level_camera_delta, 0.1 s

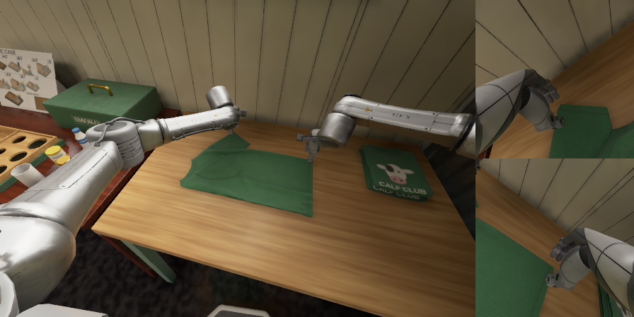R 277 529 531, 1 100 3, 25 -3 97, 39, tips 14 23 134, 25 78 135, 7 78 135, -12 79 131. L -20 539 710, 1 100 3, -24 3 -97, 40, tips 14 -23 134, 25 -79 135, 6 -79 135, -11 -79 132. Base. Head 7 46. Camera 592, 0 72 69, 100 0 0

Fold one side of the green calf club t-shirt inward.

R508511506500500500501t500500499i500500500m500500500r500500500 L500500500500500500501t500500500i500500500m500500500r500500500 B500500500
